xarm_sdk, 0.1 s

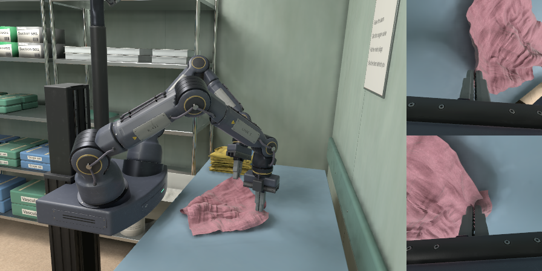R 538 51 900, 0 3 -100, 98 -21 0, 2. L 426 226 936, 0 -41 -91, -48 -80 36, 2. Base. Camera 615 -1033 1409, -25 94 -24, 96 26 3
right.set_servo_cartesian([538.1, 50.6, 900.3, -179.7, -1.8, 77.7])
right.set_gripper_position(12)
left.set_servo_cartesian([426.3, 226.2, 935.7, 158.3, -11.4, -26.5])
left.set_gripper_position(17)
base.move(0.0, 0.0, 0.0)

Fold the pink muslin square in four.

right.set_servo_cartesian([529.1, 44.5, 935.8, -180.5, -2.8, 79.0])
left.set_servo_cartesian([426.6, 227.4, 961.0, 162.3, -12.9, -33.3])
left.set_gripper_position(41)
base.move(0.0, -0.1, 0.0)
